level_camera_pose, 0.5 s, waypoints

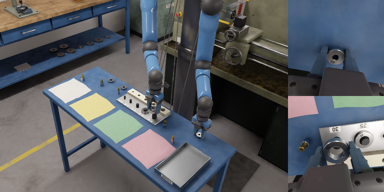R 85 1055 1300, 0 100 0, -75 0 66, 54. L 339 1128 1170, 0 100 0, -75 0 66, 35. Base. Camera 1141, 2 59 80, 100 -3 0
R521764575500600500425500566054 L585782542500600500425500566035 B500500500

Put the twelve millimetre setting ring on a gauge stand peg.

R523770577500600500425500566044 L585782542500600500425500566000
